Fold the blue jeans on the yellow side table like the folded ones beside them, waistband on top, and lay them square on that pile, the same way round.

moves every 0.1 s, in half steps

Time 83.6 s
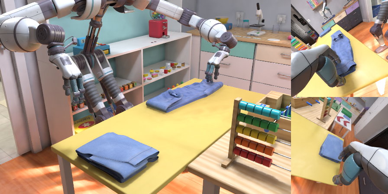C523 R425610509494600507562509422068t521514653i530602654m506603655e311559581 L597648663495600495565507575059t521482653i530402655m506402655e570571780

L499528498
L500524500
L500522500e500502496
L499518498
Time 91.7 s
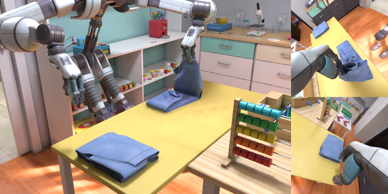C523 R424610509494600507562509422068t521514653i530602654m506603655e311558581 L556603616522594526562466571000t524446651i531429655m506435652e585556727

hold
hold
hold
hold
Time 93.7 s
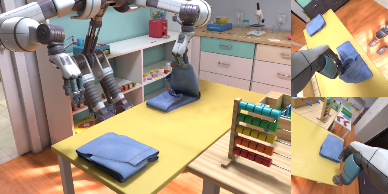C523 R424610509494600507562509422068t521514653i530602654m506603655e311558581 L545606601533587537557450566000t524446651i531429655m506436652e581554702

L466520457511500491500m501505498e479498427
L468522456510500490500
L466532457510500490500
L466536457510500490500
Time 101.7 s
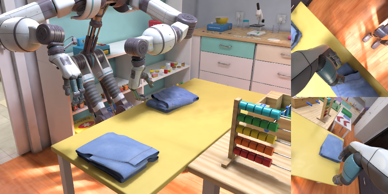C523 R424610509494600507562509422068t521514653i530602654m506603655e311558581 L496636584557571543556429543044t521474653i530411655m506410654e552568657

L486510531501510502500t501499500
L489508525500508500500
L489508518502506499500
L494504510502504499500
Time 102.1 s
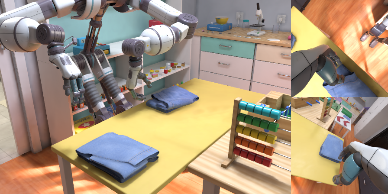C523 R424610509494600507562509422068t521514653i530602654m506603655e311558581 L493638589559571539559429539043t522474653i530411655m506410654e553568659

hold
L501500502
hold
L500500500
hold
L500502500
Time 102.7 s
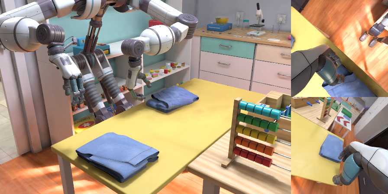C523 R424610509494600507562509422068t521514653i530602654m506603655e311558581 L493638590560570539559429539043t522474653i530411655m506410654e553568659

L502504503
L505508504
L507510505
L511514507
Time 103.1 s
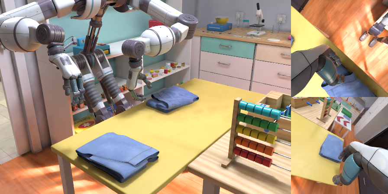C523 R424610509494600507562509422068t521514653i530602654m506603655e311558581 L494640591560570539559429539043t522474653i530411655m506410654e554569660

L512516509
L513516511
L516516512
L520516514
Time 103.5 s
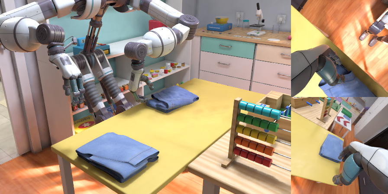C523 R424610509494600507562509422068t521514653i530602654m506603655e311558581 L496642592559570539559429539043t522474653i530411655m506410654e556570663

L521514516
L521510516
L522508515
L525508516
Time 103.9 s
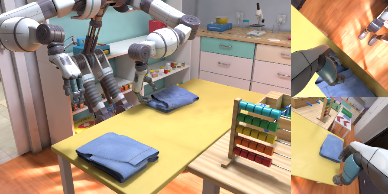C523 R424610509494600507562509422068t521514653i530602654m506603655e311558581 L501645596560570539559429539043t522474653i530411655m506410654e559571667

L526506517
L524502518
L526500517
L523500517m500501500
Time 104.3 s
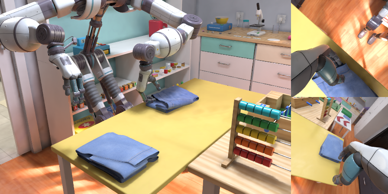C523 R424610509494600507562509422068t521514653i530602654m506603655e311558581 L506646599560570539559429539043t522473653i530411655m506410654e562571672

L522500515e517490518
L520500514
L518498511
L515498510m499500500
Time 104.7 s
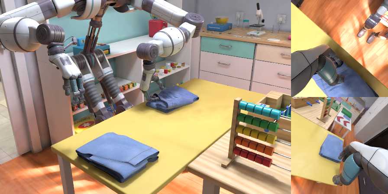C523 R424610509494600507562509422068t521514653i530602654m506603655e311559581 L511646602560570539559429539042t522473653i530411655m506411654e565569675

L514498508500500500500
L510500506
L506500503
hold
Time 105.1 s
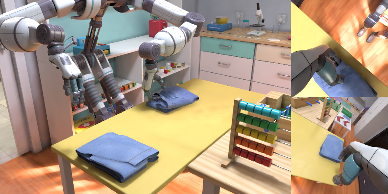C523 R424610509494600507562509422068t521514653i530602654m506603655e311559581 L513646604559571539559429539042t522473653i530411655m505411654e566569677

Lm501500500
hold
hold
L504500502495500507500
L507500505490500515500t500499500i500502500m500502500
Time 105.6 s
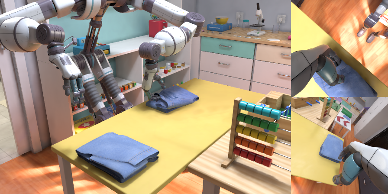C523 R424610509494600507562509422068t521514653i530602654m506603655e311559581 L513646604559571538559429539042t522473653i530411655m506411654e567569678

L510502506488500519500i500501500m500501500
L507504508488500519500t500493499i500505499m500502499
L506504506488500519500t500498500i500502500m500502500
L505504504488500519500t500497500i500504500m500504500
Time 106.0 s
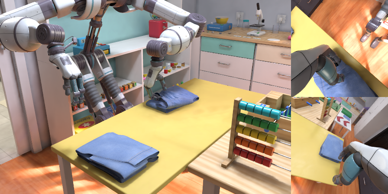C523 R425610509494600507562509422068t521514653i530602654m506603655e311559581 L514647605548582531569443545035t522469653i530414654m506413654e571572689

Lt500501501i500500501m500500501
L501504502499500505500t500494499i500504499m500501499
L499504498t500501500i500501500m500501500
L499504498500500500500t500498500i500503500m500505500
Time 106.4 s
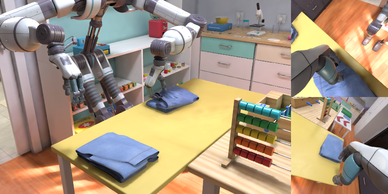C523 R424610509494600507562509422068t521514653i530602654m506603655e311559581 L514647605543586528572448547031t522467653i530417654m506415654e572573693

Lt500498501m500504501
Lt500494499i500504499m500501499
Lt501484496i500510497m500504498
Lt500499500i500502500m500503500
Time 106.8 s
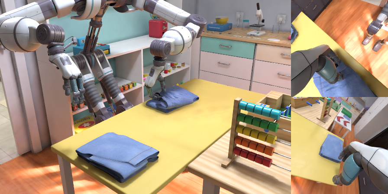C523 R424610509494600507562509422068t521514653i530602654m506603655e311559581 L514648604543586528572448547021t522461652i530422653m506418653e572574693

Lt500501501m500500501
L500502500t500494499i500503500m500502500
Lt499502501i500500501m500501501
Lt500501500m500501500
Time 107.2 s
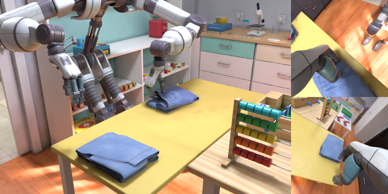C523 R424610509494600507562509422068t521514653i530602654m506603655e311559581 L514648604543586528572448547014t522457652i530424654m506421654e572574693

L499500498t500497499i500503499m500502499
L499502498t500500501i500502500m500503500
L496502498t500501500m499500500
L496504498t501493498i500506498m500503499
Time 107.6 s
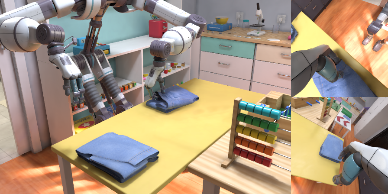C523 R424610509494600507562509422068t521514653i530602654m506603655e311559581 L514648604543586528572448547015t522459653i530425654m506423654e571574692

L496502498t500500501i500501500m500502500
L496502498t500500502i500503501m500504501
L496502498t499501502
Lt500496500i500504500m500504500
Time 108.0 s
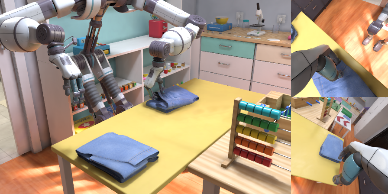C523 R424610509494600507562509422068t521514653i530602654m506603655e311559581 L513649604543586528572448547010t522458654i530428655m506426655e571574692

L497502499t500494500i500506500m500505500
Lt500495500i500506500m500505500
Lt500496500i500506500m500505500
Lt500495500i500507499m500506500
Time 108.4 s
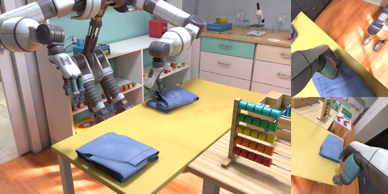C523 R424610509494600507562509422068t521514653i530602654m506603655e311559581 L513649603543586528572448547001t522453654i530433655m506431655e571575691

Lt500494500m500506500
L500498500501500497500t500496499m500506499
L499494498502500496500t500488496i499509497m500503498
L497490495505498493500t502476491i499517493m501506496
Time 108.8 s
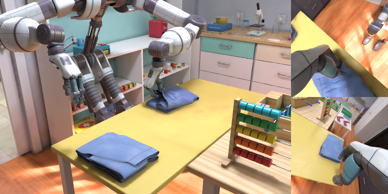C523 R424610509494600507562509422068t521514653i530602654m506603655e311559581 L513648603545585529571447546000t521453655i530435656m506437655e571574690

L496486493507498492500t503465486i498524490m501509495
L496484493507498489500t504464485i498524489
L496482493509496488500
L496482493509496488500e491478461
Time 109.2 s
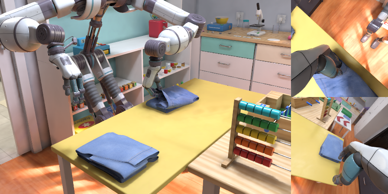C523 R424610509494600507562509422068t521514653i530602654m506603655e311558581 L512645602550580534566439545000t521450654i530436655m506437654e569571684

L498484492507498489500
L497488495506498490500
L499494498
L499496498
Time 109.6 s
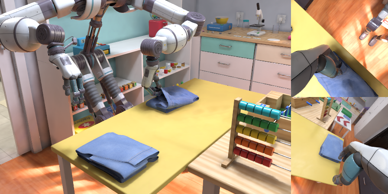C523 R424610508494600507562509422068t521514653i530602654m506603655e311559581 L512642601555575538561433543000t521450654i530436655m506437654e567568678

L500498500502500499500
hold
hold
L501500497
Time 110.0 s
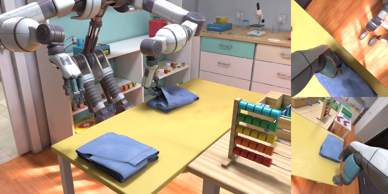C523 R424610509494600507562509422068t521514653i530602654m506603655e311559581 L512642601555574539561433542000t521450654i530436655m506437654e567568678

L500498496
L499496494500498500500
L497496490501496497500
L496494486501494497500
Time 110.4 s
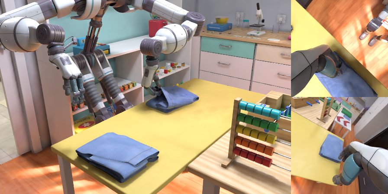C523 R424610509494600507562509422068t521514653i530602654m506603655e311559581 L511641600555574540560432543000t521450654i530436655m506437654e566568676

L497494483502494496500
L498492480502494496500
L497494479502494496500
L498494476502494496500
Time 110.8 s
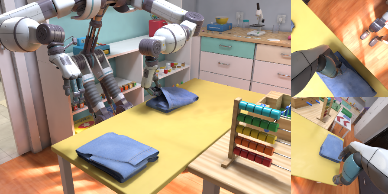C523 R424610509494600507562509422068t521514653i530602654m506603655e311559581 L511640596555572543556430545000t521450654i530436655m506437654e564567672

L498496476502492496500
L499496475502492496500
L498498473502492496500
L500500472501490497500
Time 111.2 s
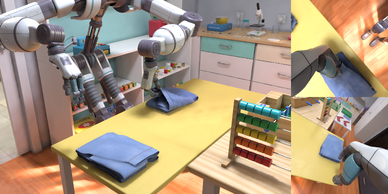C523 R424610509494600507562509422068t521514653i530602654m506603655e311559581 L511639591554569548552428546000t521450654i530436655m506437654e561567667

L504502470501490497500
L504504470502490499500
L505506472502490499500
L506508474501492497500
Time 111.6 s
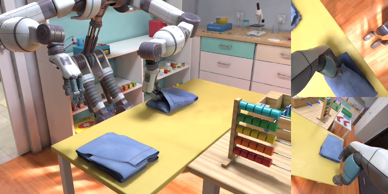C523 R424610509494600507562509422068t521514653i530602654m506603655e311559581 L511640586550568553547427549000t521450654i530436655m506437654e557567662

L507508475501492497500
L507508480501492497500
L504510484502492496500
L504512486502494496500
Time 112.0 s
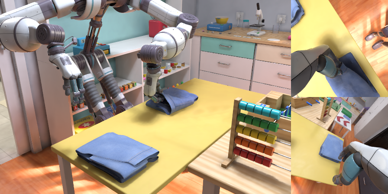C523 R424610509494600507562509422068t521514653i530602654m506603655e311559581 L512642581549566557543425550000t521450654i530436655m506437654e554568659

L505514488502496499500e489498488
L504514491502496499500e492498491
L503512494501496497500
L501510497
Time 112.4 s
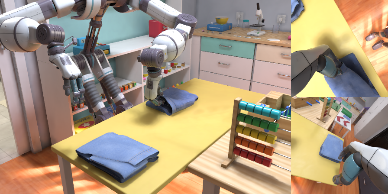C523 R424610509494600507562509422068t521514653i530602654m506603655e311559581 L513645580547564560540424550000t521450654i530436655m506437654e552568656

L502502496
L502502499500500500500
L500502500
hold
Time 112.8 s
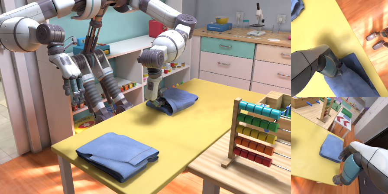C523 R424610509494600507562509422068t521514653i530602654m506603655e311559581 L513645579547564560540423551000t521450654i530436655m506437654e551568656

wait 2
Lt504467485
Lt503478491i499515494m501502498
Lt502499497i500497498m500491500
Lt501513500i500485500m500487500
Lt501516500i500483499m500485500
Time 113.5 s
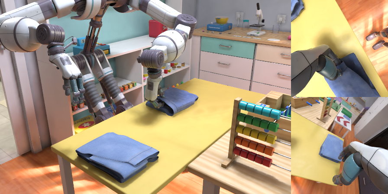C523 R424610509494600507562509422068t521514653i530602654m506603655e311559581 L513645579547564560540423551008t521456653i530427655m506427654e551568656

Lt501516501i500484500m500487501
Lt500507500i500494500m500493501
Lt500501500i500499500m500498500
Li500502500
hold
L499502498
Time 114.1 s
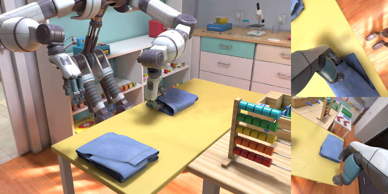C523 R424610509494600507562509422068t521514653i530602654m506603655e311559581 L513645579547564560540423551027t521466653i530419655m506419654e551568656

hold
hold
hold
L500502500
hold
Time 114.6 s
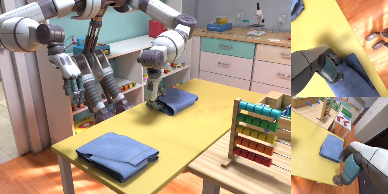C523 R424610509494600507562509422068t521514653i530602654m506603655e311559581 L513646579547564560540423551026t521466653i530419655m506419654e551569656

L499502498
hold
L496500498
L495500496
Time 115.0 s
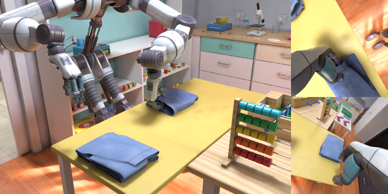C523 R424610509494600507562509422068t521514653i530602654m506603655e311559581 L513646579547564560540423551026t521466653i530419655m506419654e551569656

L494500494
L493500492
L492500491i500499500
L491500489
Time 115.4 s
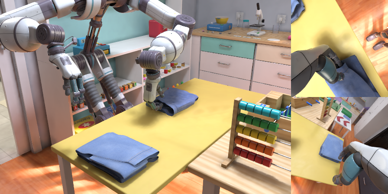C523 R424610509494600507562509422068t521514653i530602654m506603655e311559581 L511646577547564560540423551027t521466653i530419654m506419654e549569654

L491498489
L489498488
L488500486t500501500i500499500m500499500
L488500486
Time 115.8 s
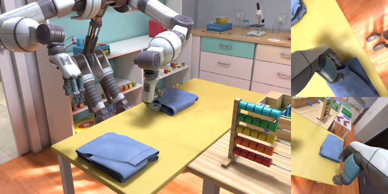C523 R424610509494600507562509422068t521514653i530602654m506603655e311559581 L509646574547564560540423551028t521466653i530418654m506418654e547569652

L488498486
L489498485
L490498487t500501500m500499500
L491498489
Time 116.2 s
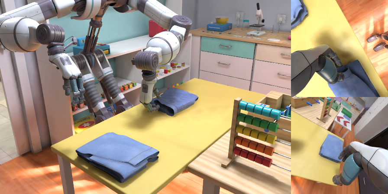C523 R424610509494600507562509422068t521514653i530602654m506603655e311559581 L507645571547564560540423551029t521467653i530418655m506417654e544569649

L493496492t500501500i500498500m500498500
L496494498497500502500t500501500
L500490500496500505500t500501500
L501480502492502507500t500503500i500498500m500498500
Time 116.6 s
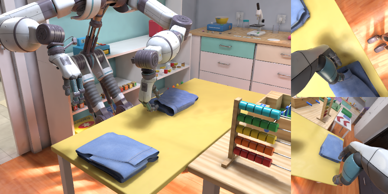C523 R424610509494600507562509422068t521514653i530602654m506603655e311559581 L506644571546566559541425552032t521468653i530416655m506416654e544569649

L501470502491502508500t500502500i500499500m500499500
L501462502489502509500t500504500i500497500m500497500e530482520
L503458501489502509500t500501500i500499500m500499500
L503456501489502509500t500504500i500496500m500496500
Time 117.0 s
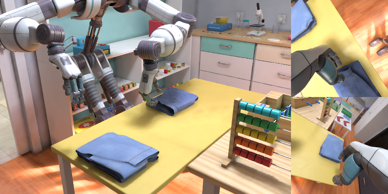C523 R424610509494600507562509422068t521514653i530602654m506603655e311559581 L506636571543574552547432557037t521471653i530413655m506413654e550566653

L502462503490502510500t500501500i500499500m500499500
L502468503490502510500t500504500i500496500m500496500
L506476506488502511500t500501500i500499500m500499500
L511482512486500512500t500504500i500496500m500496500
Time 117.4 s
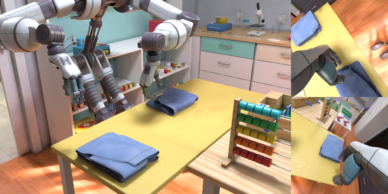C523 R424610509494600507562509422068t521514653i530602654m506603655e311559581 L507630571538581545553442562043t521474653i530410655m506410654e555565659

L521486520485500513500t500501500i500499500m500499500
L529488530485500513500t501504500i500496500m500496500
L534488538485500513500t501501500i500499500m500499500
L538488542483500514500t500504500i500496500m500496500
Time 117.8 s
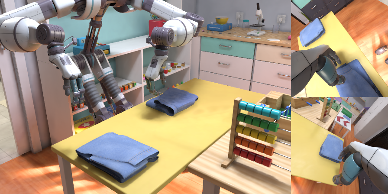C523 R424610509494600507562509422068t521514653i530602654m506603655e311559581 L511628576531588536557453567049t521476653i530407655m506407654e564568673

L543490547483502514500t500501500i500499500m500499500e546510591
L546492552485502513500t500505500i500496500m500496500
L547492554485500513500t500501500i500499500m500499500
L546494552486500515500t500505500i500496500m500496500
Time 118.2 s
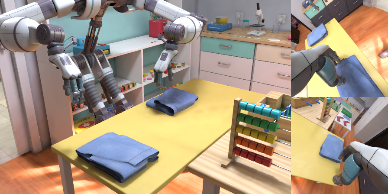C523 R424610509494600507562509422068t521514653i530602654m506603655e311559581 L522626587521595523562469572056t521480653i530404655m506404654e573571693

L545496550486500515500t500501500i500499500m500499500
L543498547486500512500t500504500i500496500m500496500
L539500544486500512500t500501500i500499500m500499500
L537500541488500511500t500504500i500497500m500497500
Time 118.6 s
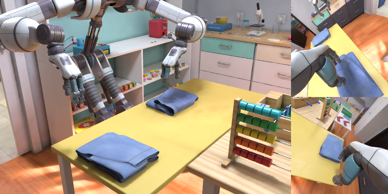C523 R424610509494600507562509422068t521514653i530602654m506603655e311559581 L530625596511599513564483575062t521483653i530401655m506401654e577574712

L534504538488500511500t500501500i500499500m500499500e508504574
L533508537489500509500t500503500i500498500m500498500
L532510535489500509500t500501500
L532512535492500509500t500502500i500498500
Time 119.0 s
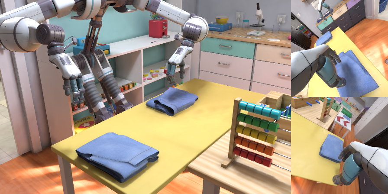C523 R424610509494600507562509422068t521514653i530602654m506603655e311559581 L536627603504600504565494575066t521485653i530399655m506399654e578576727

L529514534492500509500m500499500
L527516531492500509500
L527516531491500508500
L526516529492500507500
